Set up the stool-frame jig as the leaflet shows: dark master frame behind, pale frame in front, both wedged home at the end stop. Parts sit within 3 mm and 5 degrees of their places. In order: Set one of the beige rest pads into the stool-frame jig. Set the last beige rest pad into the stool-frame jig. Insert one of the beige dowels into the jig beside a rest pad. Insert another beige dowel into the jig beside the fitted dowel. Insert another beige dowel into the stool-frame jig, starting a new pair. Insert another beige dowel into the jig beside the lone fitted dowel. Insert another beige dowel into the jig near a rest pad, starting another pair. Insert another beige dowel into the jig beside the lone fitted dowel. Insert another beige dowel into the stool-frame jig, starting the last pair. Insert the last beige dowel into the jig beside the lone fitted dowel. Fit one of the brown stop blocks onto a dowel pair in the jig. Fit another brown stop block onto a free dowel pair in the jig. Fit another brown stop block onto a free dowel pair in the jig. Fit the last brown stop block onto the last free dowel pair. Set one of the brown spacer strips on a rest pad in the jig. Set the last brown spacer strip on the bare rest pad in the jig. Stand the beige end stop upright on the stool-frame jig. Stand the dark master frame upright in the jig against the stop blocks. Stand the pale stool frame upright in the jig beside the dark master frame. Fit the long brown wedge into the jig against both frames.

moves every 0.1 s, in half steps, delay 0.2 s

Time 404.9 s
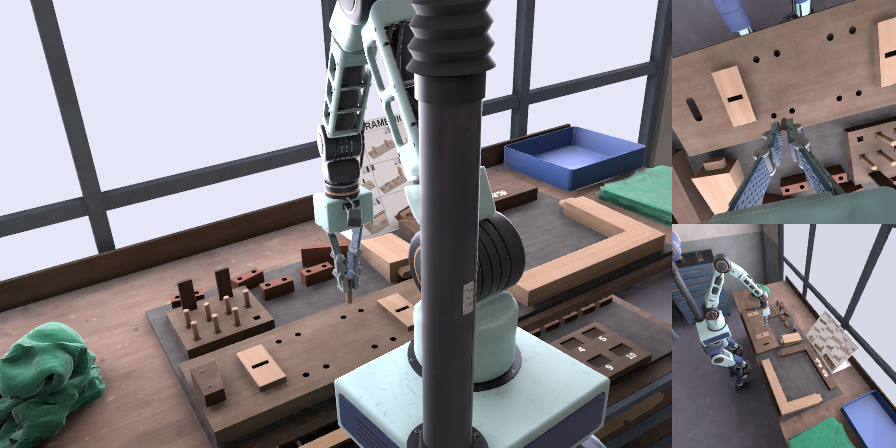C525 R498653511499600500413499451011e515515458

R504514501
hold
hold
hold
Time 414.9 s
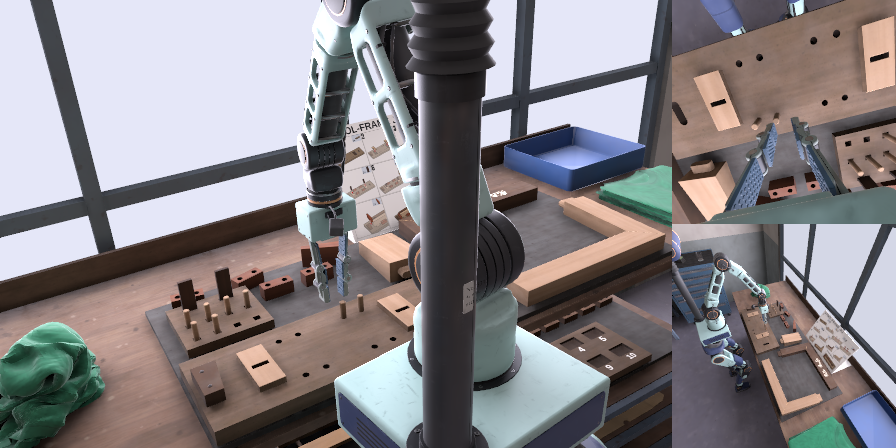C525 R489654507500600501413501451028e510515456

R383502494500500503500
R383502494
R381500493
R379500493
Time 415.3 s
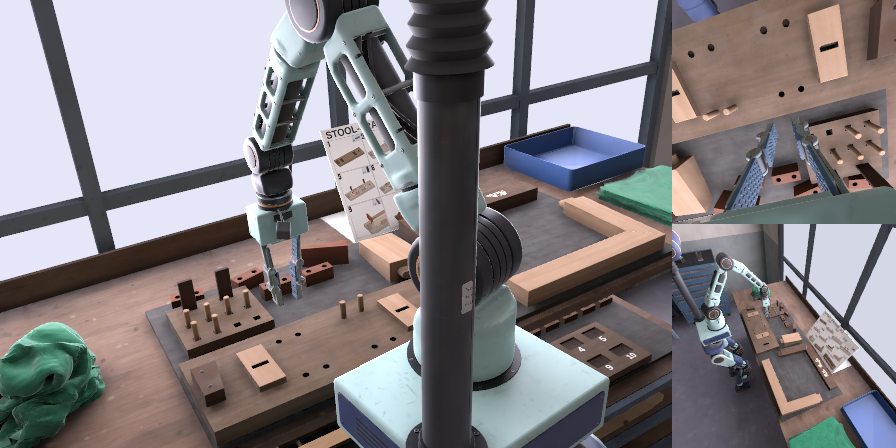C525 R464653505500600501413500451028e500519455

R390502495
R400502495
R426508496e460530498
R457518498e472524500
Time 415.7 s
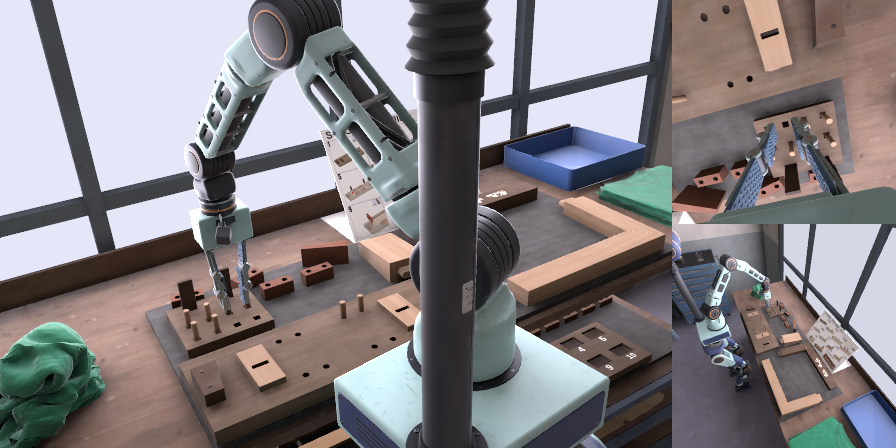C525 R441653504500600501413500451028e488526455

R482518500e485516503
R494510501e496504502
Re502500501
hold
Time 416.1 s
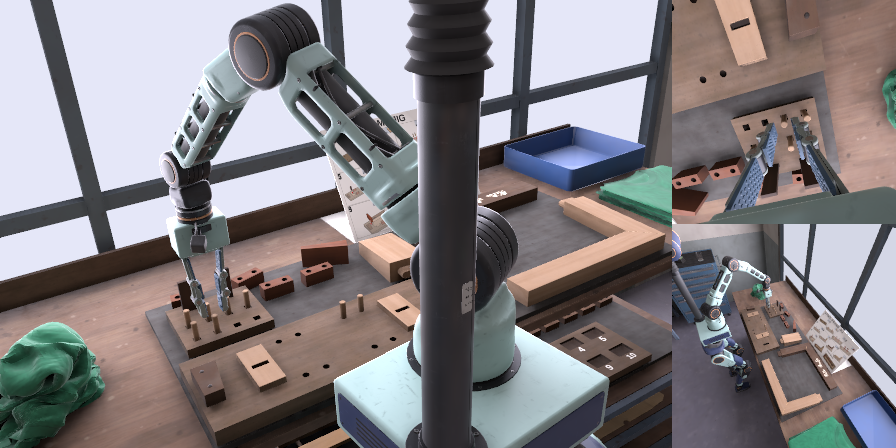C525 R430656503500600500413500451028e481532455

hold
hold
hold
R502516501498498499500
R502532501
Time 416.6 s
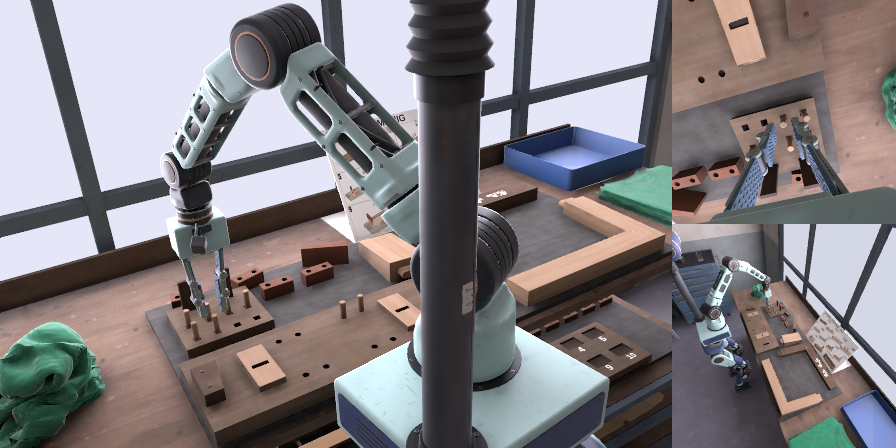C525 R430657503499600501413499451028e481532456

R502540501
R500534500
R500520500
hold
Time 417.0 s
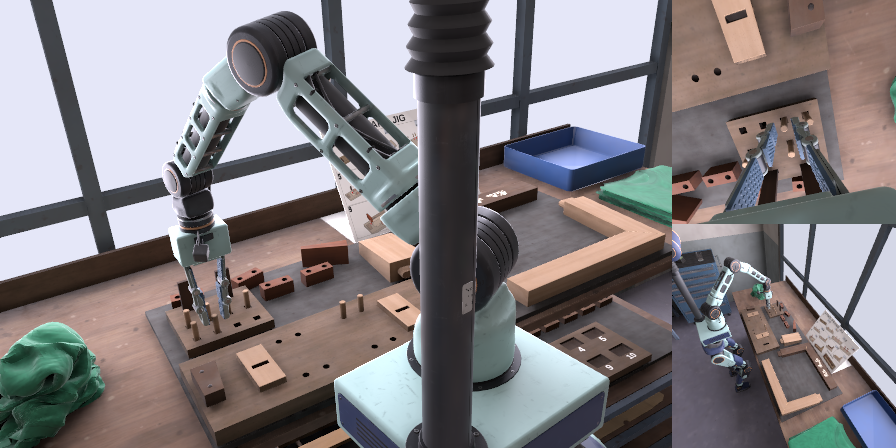C525 R430661503500600500413500450028e479535458

hold
R500498497500500500472
hold
R500500500
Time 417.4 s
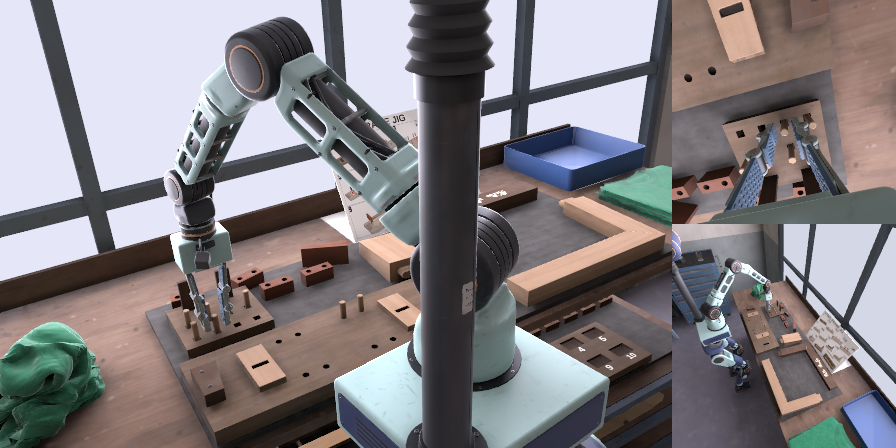C525 R430665503499600500413500450028e478536458

hold
hold
hold
hold
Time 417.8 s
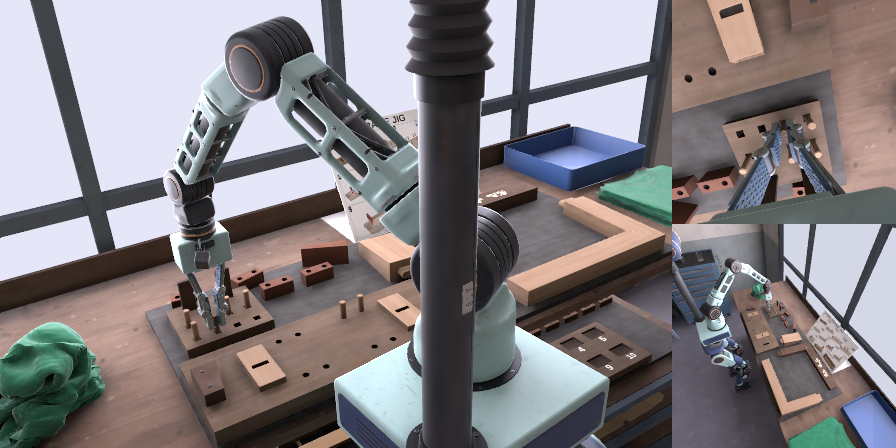C525 R430664503500600500413500450011e478536458

hold
R500478500
R504456498
R522454495
R547466490
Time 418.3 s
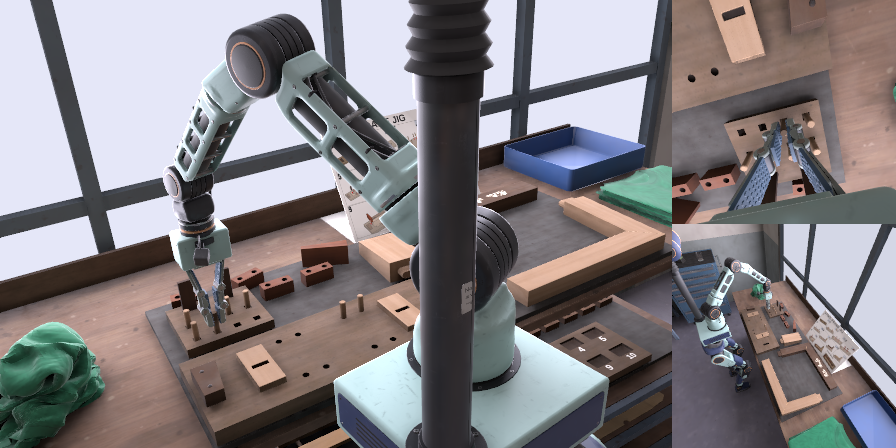C525 R430663503500600500413500450011e479535458

R579476482
R604482477
R617486475
R615486473
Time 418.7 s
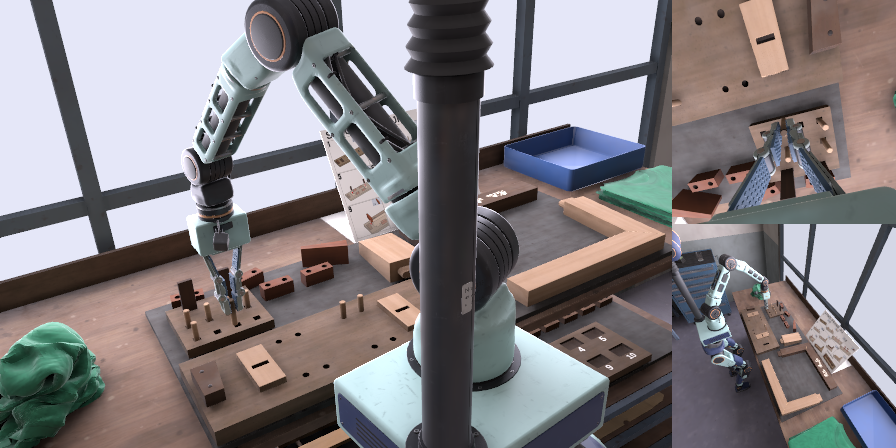C525 R440655501499600500413499450011e487527454

R596490478
R572496484
R545510490
R525518495
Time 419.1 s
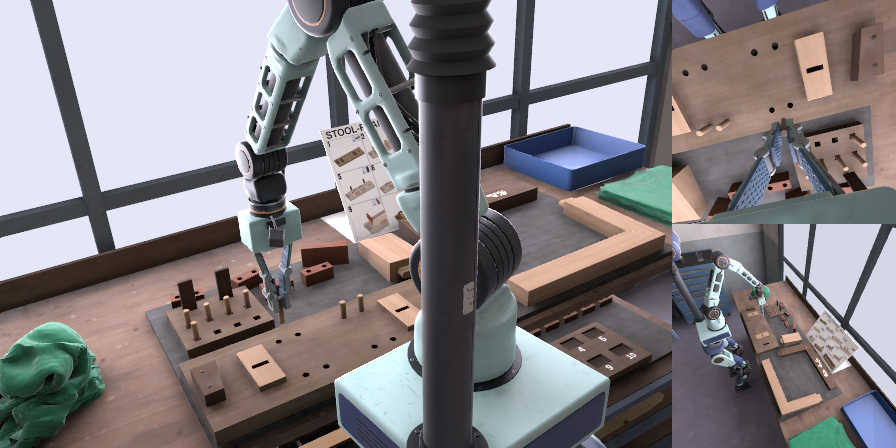C525 R466652495499600501413499450011e501516450

R513518497
R506514499
R501508498
hold
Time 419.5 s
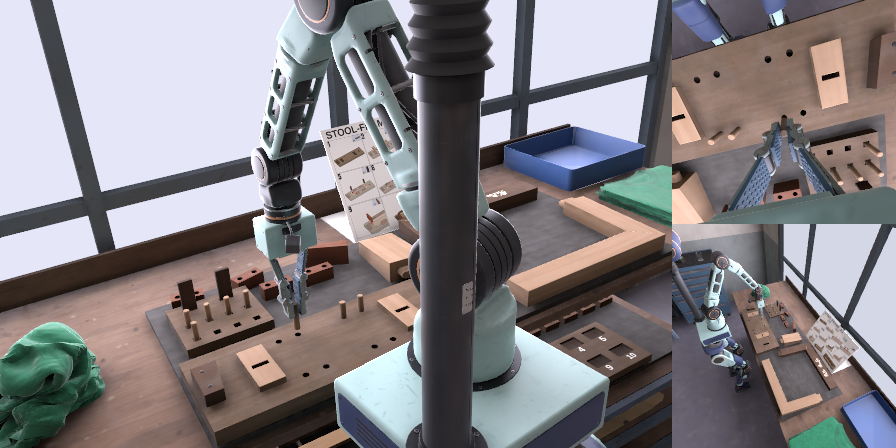C525 R471655494500600500413500450011e503516450

hold
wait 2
R500502500
R498506499499502502500
R498512499
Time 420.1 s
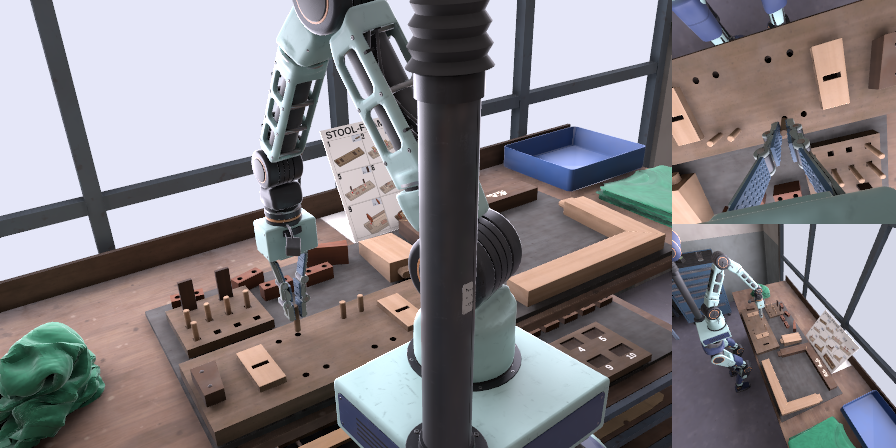C525 R471656494500600500413500450011e503516451

R500516500500500500500
R500518500
R500520500
R500524500
